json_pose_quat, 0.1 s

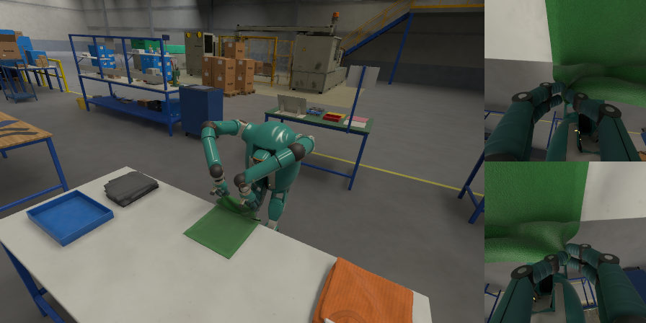R 439 -99 111, -42 -12 -90, 6 -99 10, 0, tips 0 -5 141, 12 8 144, -12 8 145. L 443 106 108, -41 11 -90, -5 -99 -10, 0, tips 0 7 142, 12 -8 145, -12 -11 145. Base. Camera 1377 558 909, -78 -44 -45, -52 86 5
{"right": {"position": [0.439, -0.099, 0.111], "rotation": [0.057, 0.974, 0.018, -0.218], "gripper": 0.000, "thumb": [0.000, -0.005, 0.141], "index": [0.012, 0.008, 0.144], "middle": [-0.012, 0.008, 0.145]}, "left": {"position": [0.443, 0.106, 0.108], "rotation": [0.055, -0.975, 0.016, 0.213], "gripper": 0.000, "thumb": [0.000, 0.007, 0.142], "index": [0.012, -0.008, 0.145], "middle": [-0.012, -0.011, 0.145]}, "base": [0.000, 0.000, 0.000]}

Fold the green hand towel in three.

{"right": {"position": [0.451, -0.099, 0.098], "rotation": [0.057, 0.971, 0.018, -0.231], "thumb": [0.000, 0.014, 0.130], "index": [0.012, -0.010, 0.135], "middle": [-0.012, -0.010, 0.135]}, "left": {"position": [0.454, 0.106, 0.096], "rotation": [0.055, -0.972, 0.016, 0.226], "thumb": [0.000, -0.014, 0.129], "index": [0.012, 0.011, 0.135], "middle": [-0.012, 0.010, 0.135]}}
